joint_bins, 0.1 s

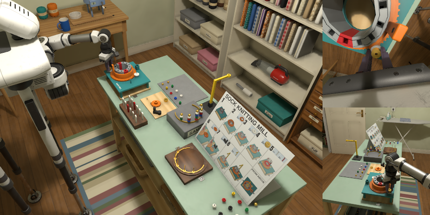R joints -90 96 78 121 79 98 23, 592 197 100, 0 0 -100, -82 -57 0, 24. Torso joints 547. Base. Camera 179 -1167 1083, 36 62 -69, 86 -50 0

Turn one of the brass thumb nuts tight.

128 128 128 128 128 128 128 31 128 128 128 128
